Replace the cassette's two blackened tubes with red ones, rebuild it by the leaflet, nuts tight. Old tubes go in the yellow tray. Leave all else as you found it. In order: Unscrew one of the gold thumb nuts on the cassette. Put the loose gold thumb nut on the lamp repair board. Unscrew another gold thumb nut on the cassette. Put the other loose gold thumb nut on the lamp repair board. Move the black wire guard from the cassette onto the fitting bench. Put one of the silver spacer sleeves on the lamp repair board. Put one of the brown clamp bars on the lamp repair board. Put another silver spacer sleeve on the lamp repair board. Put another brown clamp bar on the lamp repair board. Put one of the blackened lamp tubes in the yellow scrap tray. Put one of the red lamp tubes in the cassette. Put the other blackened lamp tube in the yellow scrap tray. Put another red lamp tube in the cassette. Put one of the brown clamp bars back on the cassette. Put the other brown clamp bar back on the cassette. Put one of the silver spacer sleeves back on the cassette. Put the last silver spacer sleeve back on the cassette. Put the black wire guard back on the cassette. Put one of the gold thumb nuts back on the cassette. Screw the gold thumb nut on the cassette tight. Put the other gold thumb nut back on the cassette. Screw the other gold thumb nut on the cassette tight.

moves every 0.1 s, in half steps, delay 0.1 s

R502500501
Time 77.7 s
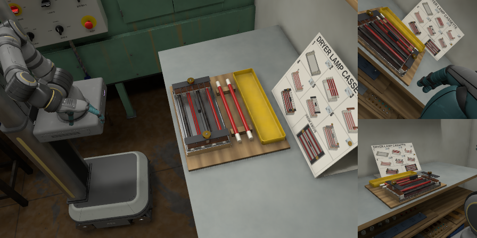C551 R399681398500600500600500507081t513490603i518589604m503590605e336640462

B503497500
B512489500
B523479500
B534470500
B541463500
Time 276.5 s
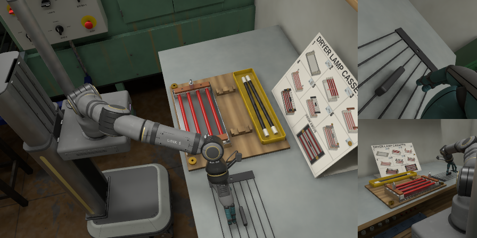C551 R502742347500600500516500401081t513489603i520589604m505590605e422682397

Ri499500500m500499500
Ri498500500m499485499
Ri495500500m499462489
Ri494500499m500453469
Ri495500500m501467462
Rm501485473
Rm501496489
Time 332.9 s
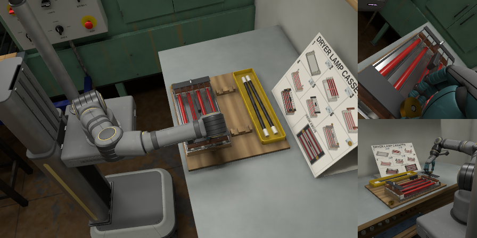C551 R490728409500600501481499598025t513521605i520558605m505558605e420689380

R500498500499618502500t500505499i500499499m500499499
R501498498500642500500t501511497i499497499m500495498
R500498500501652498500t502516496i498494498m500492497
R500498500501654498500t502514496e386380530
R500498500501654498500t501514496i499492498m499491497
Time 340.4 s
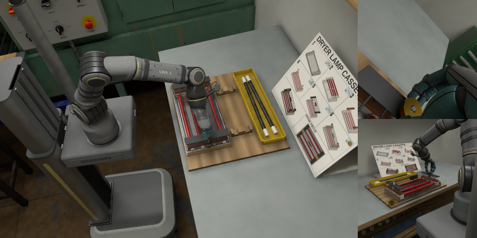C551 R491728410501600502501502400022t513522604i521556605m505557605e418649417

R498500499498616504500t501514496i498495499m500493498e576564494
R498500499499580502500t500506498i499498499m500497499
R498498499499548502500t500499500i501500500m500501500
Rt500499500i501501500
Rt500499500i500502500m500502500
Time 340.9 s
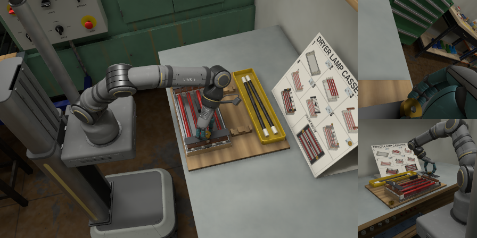C551 R490728409500600500434500425024t513521604i520556605m505557605e432660416

Rt501499500i500503500m500502500
R500500500t501497500i500504500m500504500
Rt500495500i500504500m500504500
Rt500497500i499503500
Ri499502500
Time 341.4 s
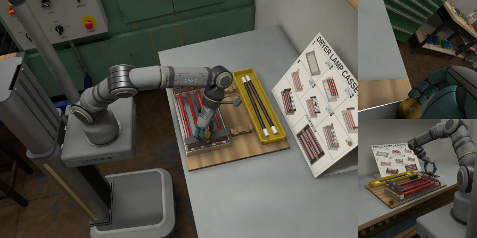C551 R490728409500600500431500427033t513516605i521561605m505562605e432660416

R500500500500484500500
R500500500500460500500
R500498500500426500500
R500498500500396500500e436446501
R498496499500376500500
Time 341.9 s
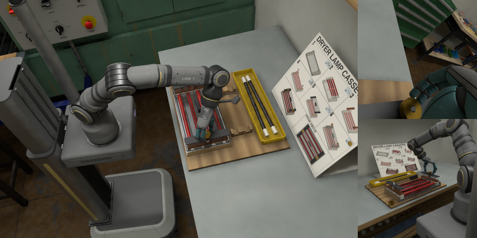C551 R490728409500600500444500417035t513515605i520563605m505563605e430658416

R498496499500366500500
R498494499500362500500
R497496501500362500500
R497496501500362500500e394450536
R497496501500362500500
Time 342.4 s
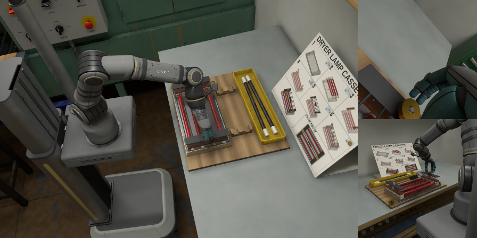C551 R490727409500600500528500404035t513515605i520563605m505563605e412645419

R497496501500364500500
R500498500500370500500e445488499
R504500497501374498500
R507498494502374496500
R507494494503370495500
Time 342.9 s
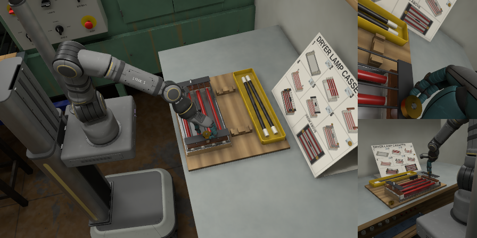C551 R489728410497600499595503470035t513515605i520563605m505563605e397642416

R505490494503366493500
R503492493503364495500
R503498495504362497500
R502504496503360499500
R503506499502360501500e585646436
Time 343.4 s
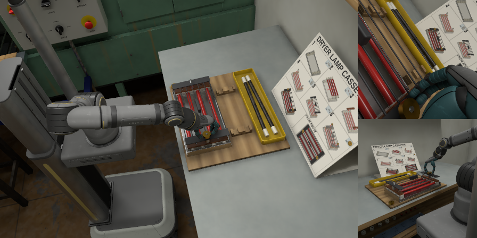C551 R490727409500600499583501556035t513515605i520563605m505563605e395670378

R502506501502360501500
R500506500502360501500
R499504502501366503500t500505500i500496500m500496500
R499502502501382503500t500506500m500495500
R501500503501410503500i500496500m500495500
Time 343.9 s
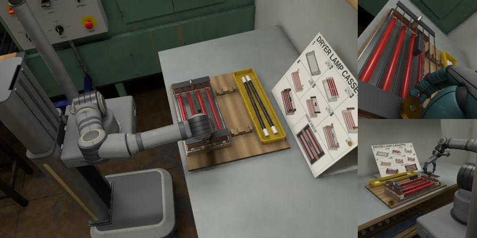C551 R490728409501600500514500599033t513516605i520562605m505562605e412686376

R501500503501444503500t499505500i500496500m500495500
R500498500499472502500t499504500i500496500m500495500
Rt499499500i500496500m500501500
R500500500t499503499i500499500m500498499
Rt500510497i499498499m500495498
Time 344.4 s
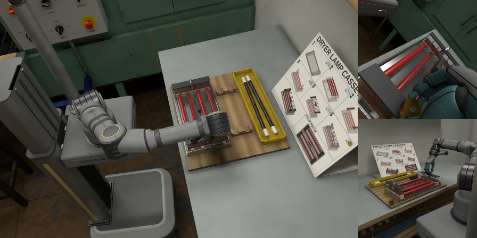C551 R490728409500600500473500596024t513520605i520557605m505557606e423688381

Rt501516496i499495499m500492498
R500498500500510500500t501521493i499491497m500490496
R500498500500530500500t501523492i499489497m500488495e473502483
R500498500500560500500t501524492i499489497m500487495
R502498501500592500500
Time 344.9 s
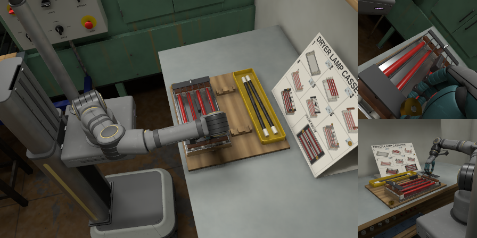C551 R490728409500600500480500598021t513523604i520556605m506557605e422688381

R500498500500618500500m499487495
R500498500500634500500t502524491e380444474
R500498500501642498500
R502498501501644498500
R500498500502636496500
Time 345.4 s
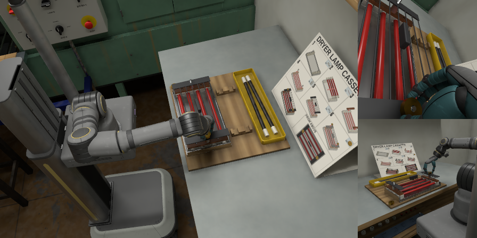C551 R490728409499600499565501576020t513523604i521556605m505557605e399676376

R501498498504618497500
R501498498504600497500
R501498498503586499500
R501498498500580500500
R501498498500578500500
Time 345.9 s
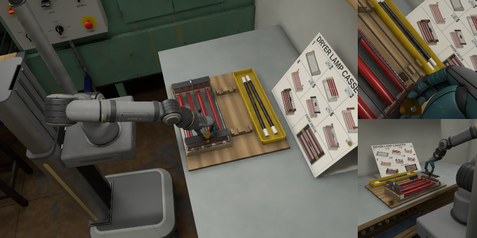C551 R490728410500600500599500517020t513523604i521556605m505557605e392652394

R501500498499578502500
R501500498499578502500e531440650
R501498498500578500500
R499498497498578499500
R499496497498578499500
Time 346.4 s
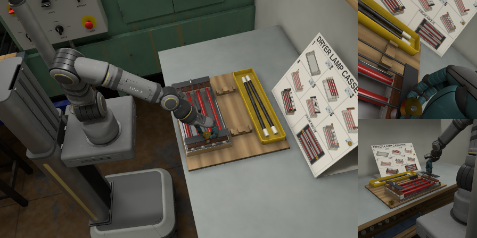C551 R490728410499600501596501471020t513523604i521556605m505557605e397641417

R499496497498578499500t503523492
R500498496498580499500
R500498496498580499500
R499498497498580499500e544516472
R499498497497578501500
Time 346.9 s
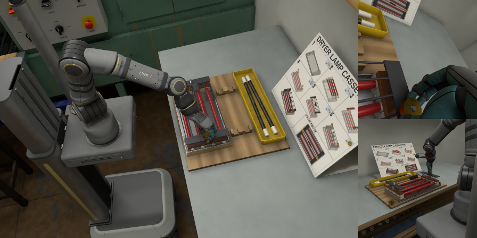C551 R490728410500600501568500427020t514523604i521556605m505557605e402641424

R499498497499578502500
R499500497499578502500
R497500496500574500500
R496500498499560502500
R496500498499544502500
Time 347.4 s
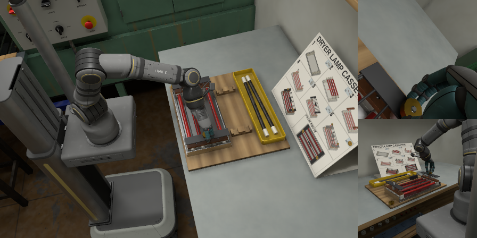C551 R491728410501600500520500402020t511523604i521555605m506557605e414646419

R496500498499534502500t507524491
R495500497500528500500
R496500498500528500500
R498498499500500500500
hold
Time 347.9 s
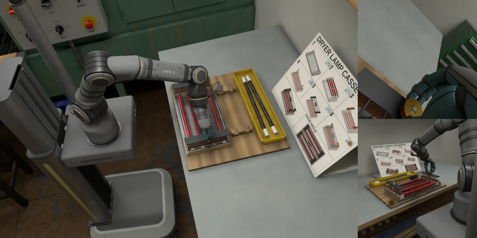C551 R491728410501600500502500400020t511523604i521554605m506557606e418648418

R498498499
hold
Rt508524491i497490496m499486494
Rt507522492i497491497m499487495
R496498498502496501500t503510498i499496499m500494498
R495498497501490503500t499500500i501500500m500501500
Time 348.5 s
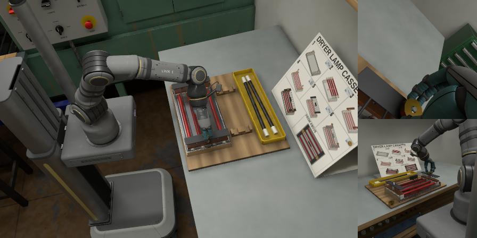C551 R491728410501600499507499400021t512523605i520555605m505557606e417648419

R493498497501488503500t500499500i501501500
R495498497501488503500t500499500i500502500m500502500
R496496498t500499500i500502500m500502500
R498496499t499498499i500503500m500504500
R500482500502494501500t500493499i499508500m500506500
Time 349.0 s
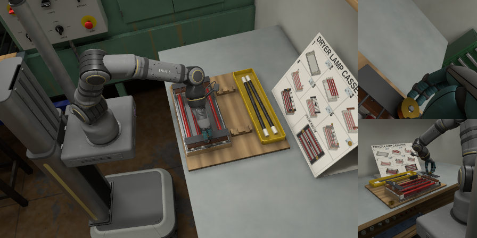C551 R490727409500600500513500401028t512519605i521558605m506561606e415646419

R499464502502492501500i499506500m500504500
R492452521502476501500t501496500
R481454549500458500500t501500500
R467466588500442500500t500501500
R453480624500434500500
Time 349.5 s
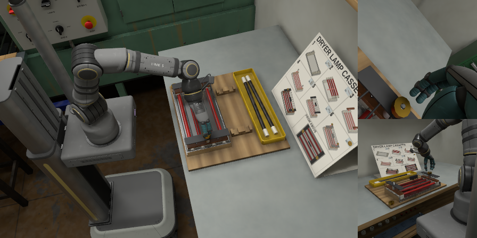C551 R488720415500600500531500405038t513514604i520564605m506564606e406642425

R442490647500430500500
R436496658500428500500
R436500660500428500500
R437500661502428501500
R437500661502430501500
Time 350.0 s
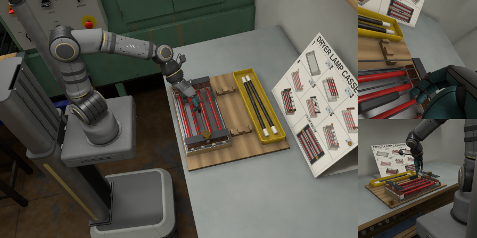C551 R477719442500600500568499427038t513514604i520564605m506565606e390639441

R437498662502428501500
R436498664502428501500
R436500664502428501500
R440518655502428501500
R446542643502428501500e509498495
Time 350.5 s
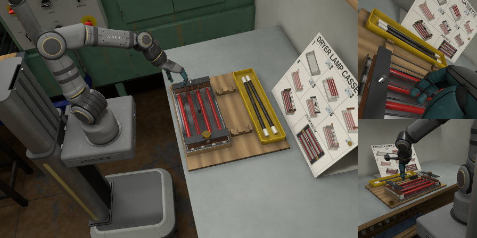C551 R465719473500600499594499466038t513514604i520564605m506565606e376641447

R460574609501428503500
R474602574501430503500
R486604540504442502500
R492590521505458503500
R495560511505476503500
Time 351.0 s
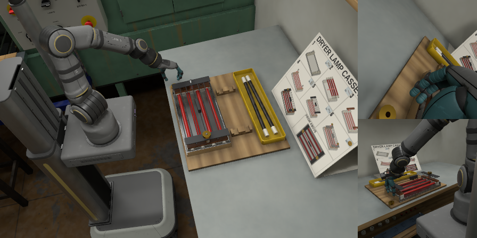C551 R458734491501600498599500510038t512514604i520564605m506565606e382640447

hold
hold
hold
hold
hold
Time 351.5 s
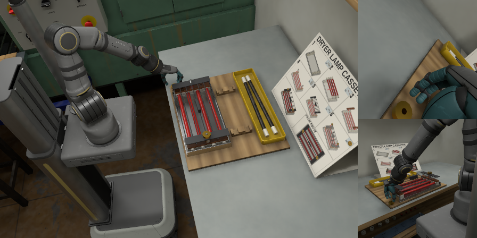C551 R457740492500600500598500518038t512514604i520564605m506565606e385640450

hold
hold
hold
R502498496
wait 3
R507508499
R509518500
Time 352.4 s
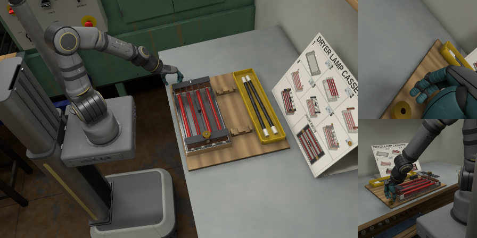C551 R457740491500600500598500518038t512514604i520564605m506565606e385640450

R509530500
R505536498t500503500i500497500m500496499
R503530499t500505500i500495500m500494499
R501520498i500495500
Rt500504500i500495500m500495500
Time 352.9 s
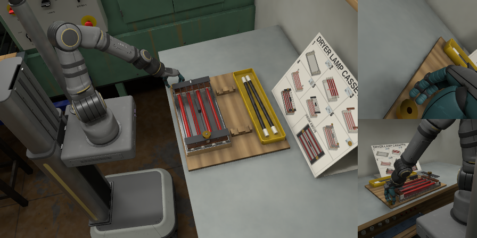C551 R459745492500600500598500518033t513516604i520562605m506561605e385643457

Rt500504500i500495500m500496500
Ri500495500m500496500
Rt500499500i500494500m500501500
Rt501505499i499497499m500498499
R501498498500498500500t501512497i499496498m499495498
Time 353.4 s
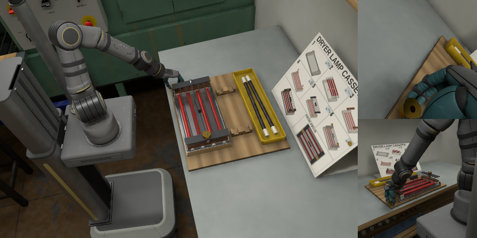C551 R459746492500600500598500518025t512519605i521555606m506557605e385643459

R501482498500484500500t501513497
R503464499500468500500t501511498i499495499
R501452498500450500500i499494499m500495499e555468374
R502452496500440500500e591478326
R502452496500432500500e610502300
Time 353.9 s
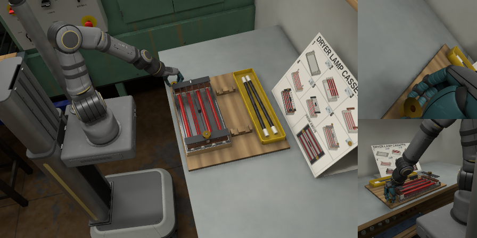C551 R459742492500600500595500530023t513521604i520556605m505556605e388640450

R504444495500424500500e619536282
R505434498501414498500t501512497i499493498m500495498e615576280
R504428495503406499500t501514497i499492498m500494498e617618290
R507428494502400501500t501516496m500493498
R511432490502398501500
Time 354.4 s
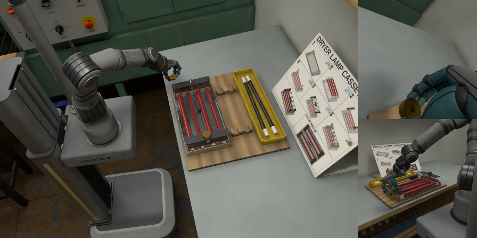C551 R459731492500600499568500573022t513521604i520556605m505556605e409647410

R518436486502398501500m500493497
R529444481502398501500t501515496i498491497
R539452474502398501500
R548466469500398500500
R554478466500398500500e580582547
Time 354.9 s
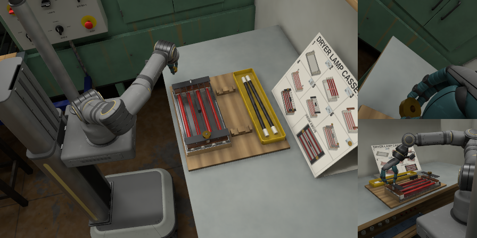C551 R464718488500600500500500600022t512521604i520556605m505555605e432679393

R557490463500398500500e574566564
R559500464500398500500e568552576
R557512463499398502500e562538589
R553520467500404500500
R537530478500426500500
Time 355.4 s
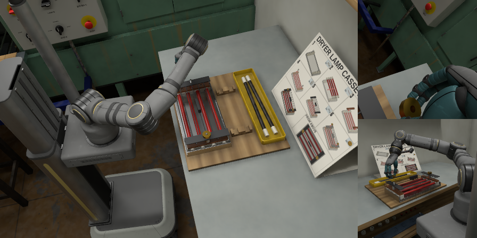C551 R474717482500600501443499582022t512521604i520556605m505555605e443689403

R521536488498450499500
R509528495
hold
hold
hold
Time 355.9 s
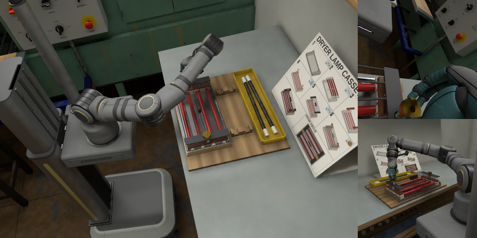C551 R478722479499600500418499557022t512521604i520556605m505555605e448692413

hold
hold
hold
hold
R498498499
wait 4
R500500500
R501502503
R501504503502500501500
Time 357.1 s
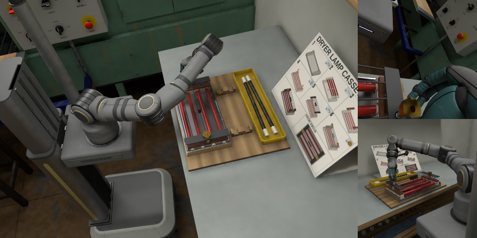C551 R478722479500600500418500557022t512521604i520556605m505555605e448692413

R499506502
R500508500
R501508498
R501510498
R501510498
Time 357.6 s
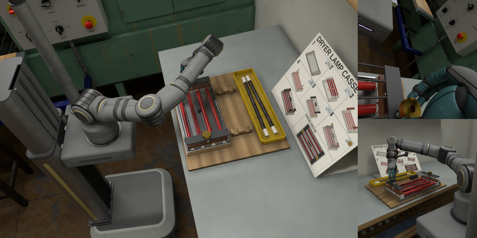C551 R478724479499600501418499557022t512521604i520556605m505555605e448693413

R498510499
R498510499
R498510499
R501512498
hold
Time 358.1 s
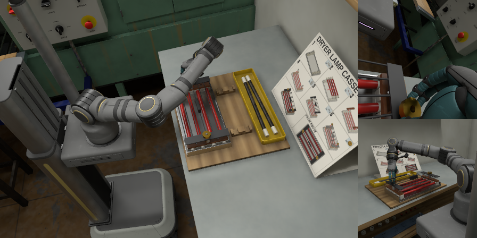C551 R478726479499600501418499557022t512521604i520556605m505555605e448694412

R501506498
hold
hold
R500502500500522500500
R500502500498550499500i499492498e483504457
R501502498498588499500
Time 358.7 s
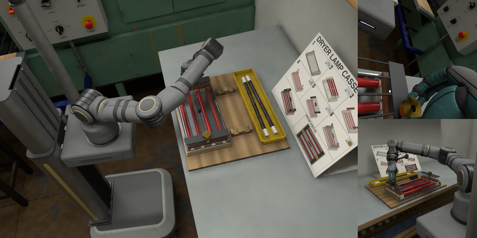C551 R478727479499600501419499558022t512521604i520556605m505556605e448694412

R501502498500620500500
R501500498500642500500e423464391
R503500499502652501500
R503500499502654501500
R503500499504654500500e399366466
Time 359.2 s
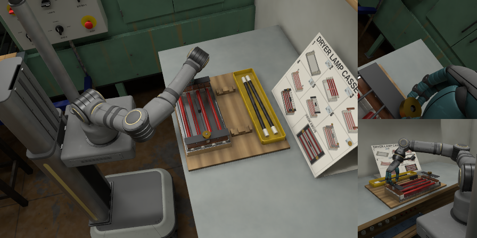C551 R478727479500600498480502598022t512522604i520556605m506556605e438690395

R501498498504654500500
R501498498504654500500t501514496i499493498m499494498
R500498500503654499500e381296645
R500500500503654499500
R500502500500654500500
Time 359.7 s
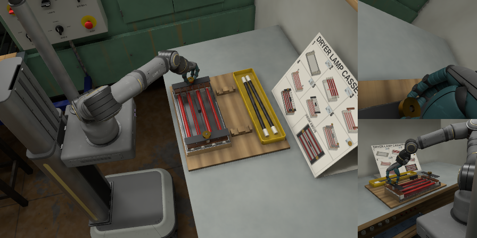C551 R478727479499600499574501567022t512521604i521556605m505555605e417657399

R501500498501654498500e457434670
R504498497501656498500e519486615
R504498497500656496500
R502502496499656497500e604546560
R501502498496656498500
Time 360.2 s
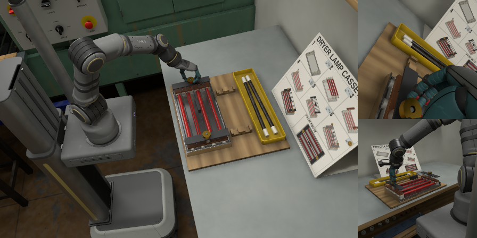C551 R478727479498600501596502471022t511521604i521555605m505555604e411643429

R499504497496656500500
R499504497495652502500t505515496e598574564
R499504497495632502500
R499504497496606503500t504512497i499496499m500496499
R499504497496570503500t501504500i500498500m500499500e528532533
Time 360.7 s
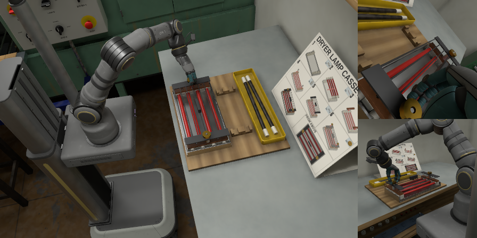C551 R479727479501600502525501403022t510521604i520555605m505555605e430655440

R499502497498540504500t499499500i500501500m500501500
Rt500499500
Rt500498500i500502500m500502500
Rt501498500i500503500m500502500
Rt501495500i500506500m500505500
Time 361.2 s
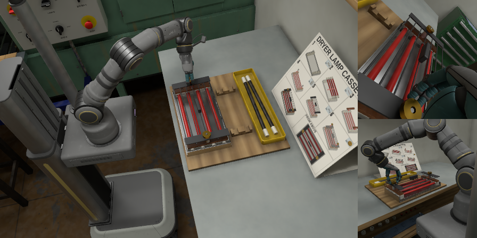C551 R478727479500600500494500400026t509518604i521556605m505557605e433658445

Rt502497500
Rt502499500m500504500
R500500500500496500500t502500500i499502500
R500498500500478500500m501501500
R499498502500452500500
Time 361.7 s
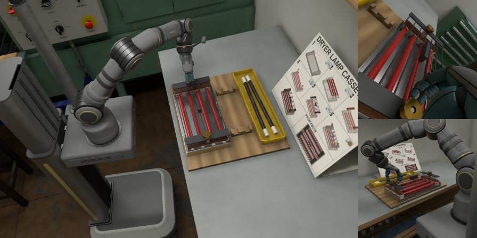C551 R478727479500600500494500400035t511515604i520562605m505563605e433659445

R498496499500418500500t501500500
R498496499502390501500
R498496499501372498500
R499496497501364498500
R499496497501362498500e391438455
